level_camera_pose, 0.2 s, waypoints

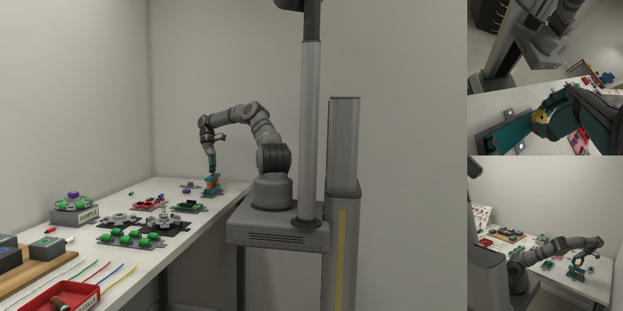R -93 329 1628, 0 100 1, 13 1 -99, 19, tips 12 23 104, 20 55 105, 5 54 105. Base. Camera 436, 0 16 99, 100 0 0
R477582657500600501513501401019t500500500i500500500m500500500 B500500500

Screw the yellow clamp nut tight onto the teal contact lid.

R477583657500600501513501401004t502518494i499490497m500492497
